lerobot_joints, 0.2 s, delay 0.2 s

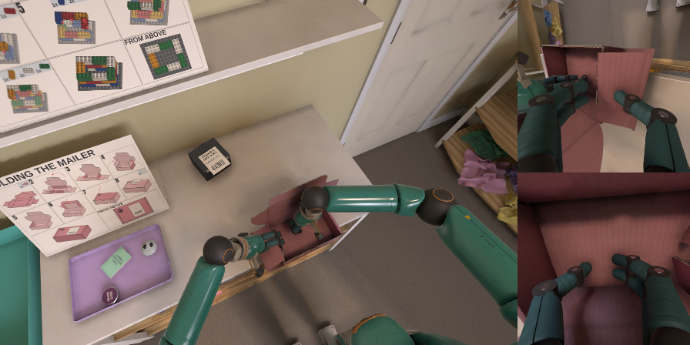R joints 76 30 -67 82 70 -88 -25, 485 -48 18, 1 -2 -100, 0 100 -2, 28, tips 0 -26 145, 12 19 145, -12 19 145. L joints 50 48 -36 100 88 -73 -45, 458 91 78, 0 -62 -78, 1 78 -62, 36, tips 0 23 142, 12 -30 146, -12 -31 147. Torso joints 474. Base. Camera 285 199 891, 45 -19 -87, -41 -91 -1
{"right_j1.pos": 76.0, "right_j2.pos": 30.5, "right_j3.pos": -66.8, "right_j4.pos": 82.5, "right_j5.pos": 70.4, "right_j6.pos": -87.9, "right_j7.pos": -24.6, "right_grip.pos": 22, "right_thumb_x.pos": 0.0, "right_thumb_y.pos": -26.0, "right_thumb_z.pos": 145.0, "right_index_x.pos": 11.5, "right_index_y.pos": 19.4, "right_index_z.pos": 145.1, "right_middle_x.pos": -11.5, "right_middle_y.pos": 19.5, "right_middle_z.pos": 145.3, "left_j1.pos": 49.9, "left_j2.pos": 47.8, "left_j3.pos": -36.4, "left_j4.pos": 100.1, "left_j5.pos": 87.8, "left_j6.pos": -73.0, "left_j7.pos": -45.2, "left_grip.pos": 29, "left_thumb_x.pos": 0.0, "left_thumb_y.pos": 23.0, "left_thumb_z.pos": 142.4, "left_index_x.pos": 11.5, "left_index_y.pos": -30.1, "left_index_z.pos": 146.5, "left_middle_x.pos": -11.5, "left_middle_y.pos": -30.5, "left_middle_z.pos": 146.7, "t1.pos": 473.7, "forward.pos": 0.0, "left.pos": 0.0, "turn_left.pos": 0.0}

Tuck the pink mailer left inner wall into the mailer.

{"right_j1.pos": 75.6, "right_j2.pos": 30.7, "right_j3.pos": -66.8, "right_j4.pos": 82.5, "right_j5.pos": 70.4, "right_j6.pos": -87.0, "right_j7.pos": -25.0, "right_grip.pos": 22, "right_thumb_x.pos": 0.0, "right_thumb_y.pos": -22.1, "right_thumb_z.pos": 144.8, "right_index_x.pos": 11.5, "right_index_y.pos": 22.4, "right_index_z.pos": 146.1, "right_middle_x.pos": -11.5, "right_middle_y.pos": 22.5, "right_middle_z.pos": 146.3, "left_j1.pos": 60.3, "left_j2.pos": 43.5, "left_j3.pos": -47.5, "left_j4.pos": 99.6, "left_j5.pos": 75.7, "left_j6.pos": -82.4, "left_j7.pos": -32.6, "left_grip.pos": 13, "left_thumb_x.pos": 0.0, "left_thumb_y.pos": 11.7, "left_thumb_z.pos": 140.3, "left_index_x.pos": 11.5, "left_index_y.pos": -16.2, "left_index_z.pos": 143.5, "left_middle_x.pos": -11.5, "left_middle_y.pos": -15.5, "left_middle_z.pos": 143.7, "t1.pos": 471.1, "forward.pos": 0.0, "left.pos": 0.0, "turn_left.pos": 0.0}
